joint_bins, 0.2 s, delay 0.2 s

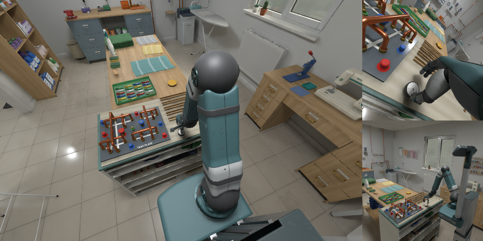R joints 6 25 138 -20 1, 488 -29 85, 0 1 -100, 99 -11 0, 59, tips 15 10 124, 24 84 125, 6 84 125. Torso joints 727. Base. Head -21 51. Camera 11 146 792, 58 -22 -78, -35 -94 0

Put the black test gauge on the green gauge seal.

128 129 128 127 129 156 128 128 128 128 128 128 128 128 128 128 128 128 128 128 128
